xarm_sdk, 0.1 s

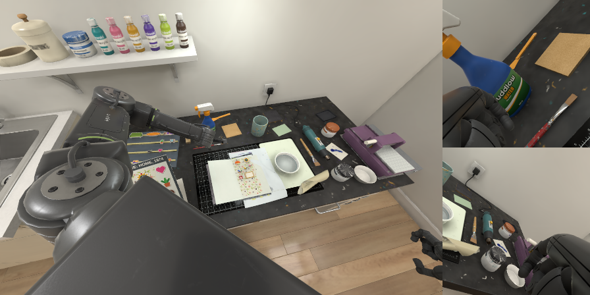R 378 -379 234, 28 9 -96, 91 28 30, 22, tips 14 15 90, 14 63 92, 6 37 62, -8 34 55, -18 33 50. L 476 327 83, 0 0 -100, -80 -59 0, 22, tips 14 -15 90, 13 -64 91, 6 -36 62, -8 -33 55, -18 -33 50. Base. Head 31 54. Camera 115 36 697, 49 30 -81, 52 -85 0
right.set_servo_cartesian([377.9, -378.9, 234.3, 162.8, -0.1, 107.0])
right.set_gripper_position(233)
right.move_thumb(13.7, 15.4, 90.3)
right.move_index(13.6, 63.5, 91.7)
right.move_middle(5.6, 36.6, 61.9)
right.move_ring(-8.3, 33.8, 55.3)
right.move_little(-17.9, 32.6, 49.8)
left.set_servo_cartesian([476.0, 327.3, 82.9, -180.0, -0.1, -53.5])
left.set_gripper_position(235)
left.move_thumb(13.7, -15.0, 90.2)
left.move_index(13.4, -63.7, 91.5)
left.move_middle(5.5, -36.1, 61.8)
left.move_ring(-8.2, -33.3, 55.2)
left.move_little(-18.2, -32.9, 50.3)
base.move(0.0, 0.0, 0.0)
head.move(31.5, 54.4)

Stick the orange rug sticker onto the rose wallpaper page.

right.set_servo_cartesian([378.2, -378.6, 234.3, 162.8, -0.1, 107.0])
right.set_gripper_position(238)
right.move_thumb(13.7, 15.2, 90.3)
right.move_index(13.7, 63.1, 91.8)
right.move_middle(5.6, 36.6, 62.0)
right.move_ring(-8.3, 33.9, 55.2)
right.move_little(-17.8, 32.6, 49.8)
left.set_servo_cartesian([476.4, 327.1, 82.7, -180.0, -0.1, -53.5])
left.set_gripper_position(231)
left.move_thumb(13.6, -14.9, 90.2)
left.move_index(13.8, -63.1, 91.5)
left.move_middle(5.6, -36.2, 61.9)
left.move_ring(-8.2, -33.4, 54.7)
left.move_little(-18.1, -32.9, 50.4)
base.move(-14.9, 54.9, 3.6)
head.move(31.4, 54.4)
